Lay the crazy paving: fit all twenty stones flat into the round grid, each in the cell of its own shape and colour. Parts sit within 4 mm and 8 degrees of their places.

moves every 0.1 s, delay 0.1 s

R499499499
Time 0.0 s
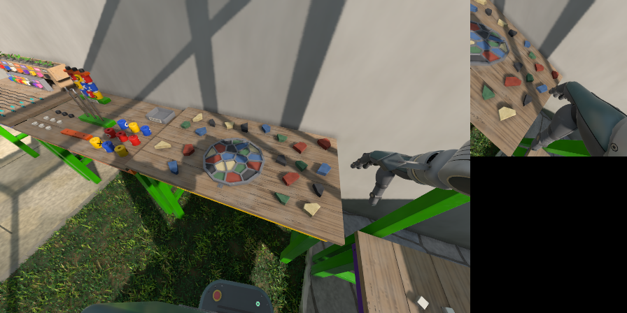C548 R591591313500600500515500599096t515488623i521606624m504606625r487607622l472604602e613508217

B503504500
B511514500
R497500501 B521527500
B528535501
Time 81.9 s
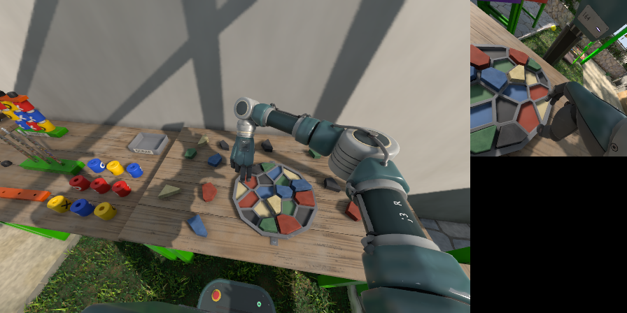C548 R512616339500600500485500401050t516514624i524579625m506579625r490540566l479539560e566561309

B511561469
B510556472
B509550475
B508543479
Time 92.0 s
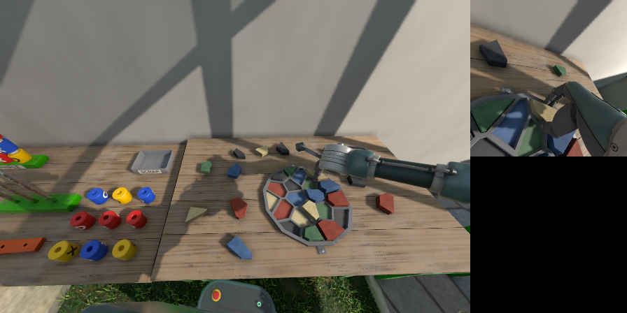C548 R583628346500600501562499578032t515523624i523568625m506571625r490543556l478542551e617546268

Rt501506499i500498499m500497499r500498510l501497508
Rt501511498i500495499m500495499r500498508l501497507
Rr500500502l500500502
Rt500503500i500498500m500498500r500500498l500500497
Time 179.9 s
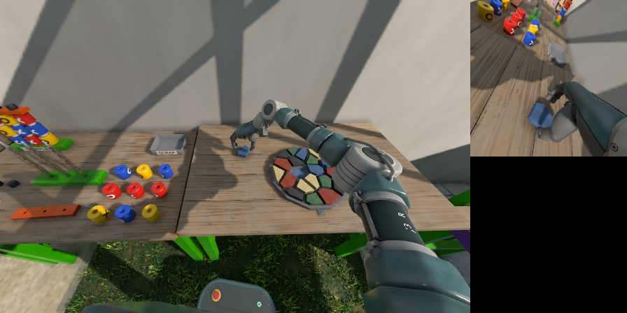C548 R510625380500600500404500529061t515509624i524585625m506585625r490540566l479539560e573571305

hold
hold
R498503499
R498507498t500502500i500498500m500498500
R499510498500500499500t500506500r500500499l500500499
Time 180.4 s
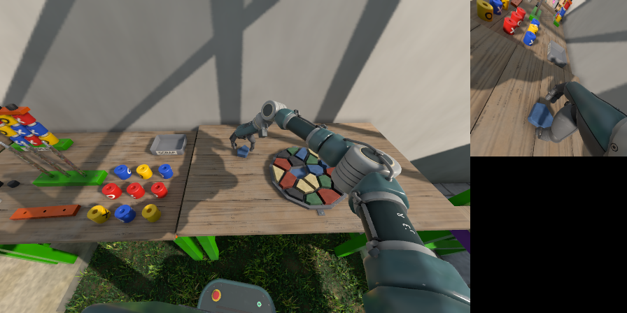C548 R510626380500600500404500530061t515509624i524585625m506585625r490540566l479539560e573572305

R499509498t500503500i500498500r500500499l500499500
R499507499t500505500i500498500m500498500
R499505499t500511499i500494500m500494500r500500498l501500498
R499503499t500504500i500495500m500496500r500500501l501500500
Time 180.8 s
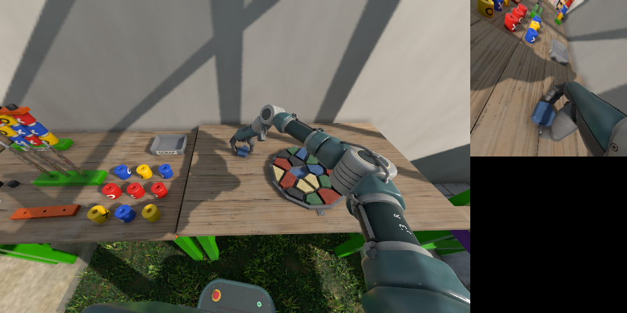C548 R510630380500600500404500530053t515514624i524582625m506582625r490540565l478539560e572573305

Rt500498500i500495500m500496500r500500501
R499501499i500499500m500496500l500500501
Rt500498500i500501500m500496500
Rt500505500i500497500m500499500
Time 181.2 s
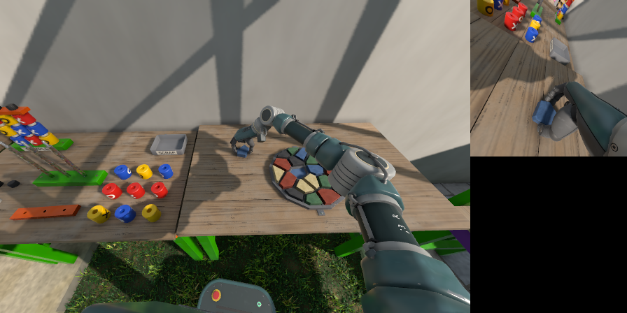C548 R510630380500600500404500530048t515514624i524578625m506577625r490540566l479539559e572574305

Rt501518498i499491499m500494499r500500498l500501498
R499498499t502528494i499485498m500489497r500500497l501500497
R499494499t502530492i498484497m500486496r500500497l501500497
R499489499t502531491i498482496m500484495r500500497l501500497
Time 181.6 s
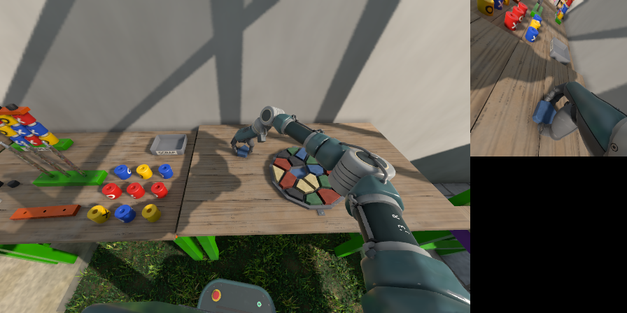C548 R510630380500600500404500530043t515518624i524577626m506576625r490540564l479539557e572573305

R499482499t502530492r500500497
R501477498500501500500t502527493i498483497m500485496r500500497l500500498e505486501
R508475495500503500500t502524494i498486497m500487496r500500497l500500498
R517477489500505500500t502521496i499488498m500490498l500501498
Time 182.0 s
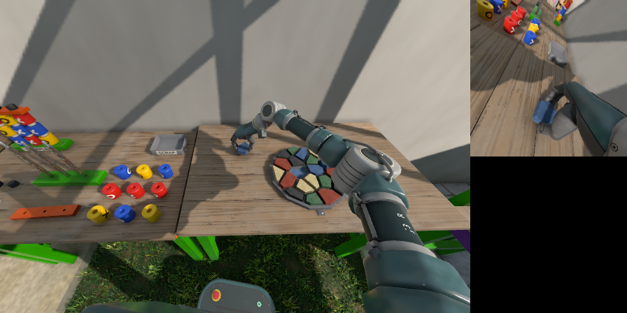C548 R510623380500600500405500530042t515518624i524576625m506575625r490540560l479539554e576568304

R530483482500509500500t502518496i499490498m500492498r500501498l500501498
R541489477500513500500t501516497i499491498m500493498r500501498
R550495473500516500500t501514498i499492499l500501499e551495465
R552497471500517500500t501515498i499491499r499501499l500501499e549493461
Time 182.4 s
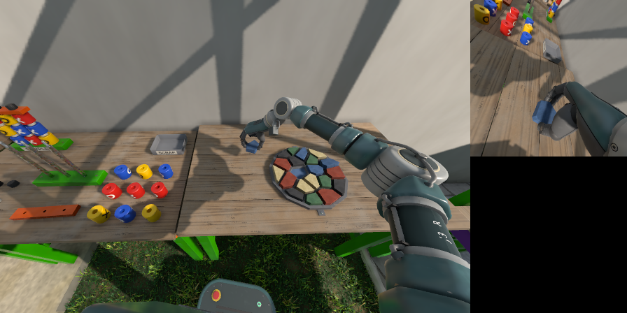C548 R524617372500600500410500544043t515517624i524576625m506575625r490541557l479540552e595566293

R553499471500517500500t502519497i498490499m500491498e545492458
R552500471499516500500t502521496i498489498r500501499l500501499
R552502471499516500500t502520496r500502499
R551505472500516500500t502519496
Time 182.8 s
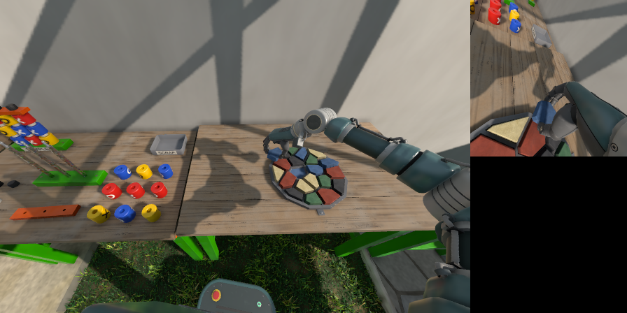C548 R547616361500600500424500565043t515517625i524576626m506575625r490542556l478542551e612563275

R545508475500514500500
R536509480500511500500t501518497i499490499m500492498
R522508487499507499500
R511506493499504499500
